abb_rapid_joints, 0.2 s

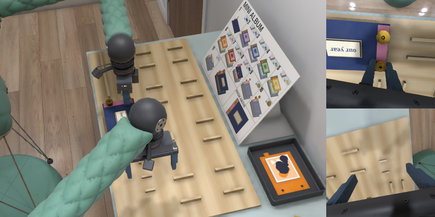R joints 98 96 -80 120 -82 105 -55, 503 -620 132, 0 0 -100, -99 17 0, 110. L joints 94 2 -85 104 -85 93 -97, 549 -275 67, 0 0 -100, 32 95 0, 22. Torso joints 455. Camera 290 -1255 1065, 25 64 -72, 92 -39 -2
T_ROB_R: MoveAbsJ [97.7,96.4,-80.0,120.4,-81.9,105.3,-55.4], vmax, fine, tool0;
T_ROB_R: g_MoveTo 110.0;
T_ROB_L: MoveAbsJ [94.2,2.3,-85.5,104.1,-85.1,93.1,-96.8], vmax, fine, tool0;
T_ROB_L: g_MoveTo 22.3;
Set_torso [455.0];

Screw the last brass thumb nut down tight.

T_ROB_L: MoveAbsJ [93.7,2.2,-85.1,104.0,-85.4,93.6,-112.7], vmax, fine, tool0;
T_ROB_L: g_MoveTo 0.0;
